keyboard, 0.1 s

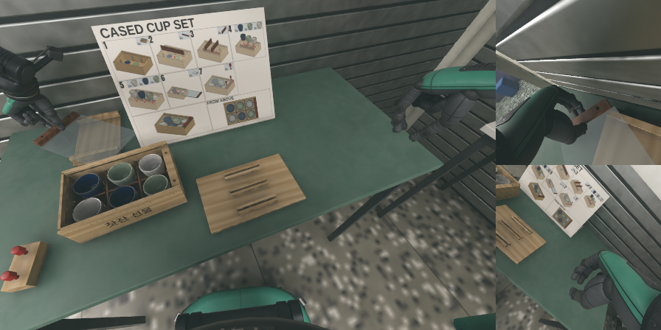R 295 254 267, 0 100 0, -51 0 86, 13, tips 15 33 124, 24 61 125, 6 61 126, -10 40 66, -21 39 59. L -547 417 438, 9 100 -4, 94 -9 -33, 13, tips 15 -33 124, 24 -61 125, 6 -62 125, -10 -42 57, -20 -38 54. Base. Camera 1256, 1 81 59, 100 -2 0

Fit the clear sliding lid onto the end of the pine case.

L> a3 r12 s1 x13
